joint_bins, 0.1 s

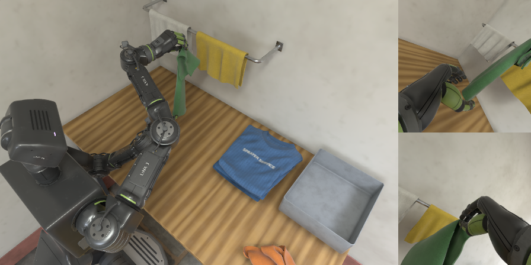R joints 104 -11 -72 59 7 -85 70, 653 92 1339, 78 -15 -61, 59 -13 79, 0, tips 16 41 123, 21 57 125, 4 55 124, -12 52 121, -28 54 109. L joints 28 -3 -42 110 -56 -92 131, 550 78 1065, 96 -14 -23, -15 -99 1, 61, tips 15 -9 124, 21 -85 125, 4 -85 125, -12 -85 122, -28 -88 109. Torso joints 432. Base. Camera 4 -580 1924, 48 43 -76, 66 -75 0

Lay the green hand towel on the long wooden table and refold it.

128 128 128 128 128 128 128 0 128 128 128 128 128 128 128 128 128 128 128 128 128 128 128 135 130 126 121 134 124 131 165 128 128 128 128 128 128 128 128 128 128 128 128 128 128 128 128 128 128 128
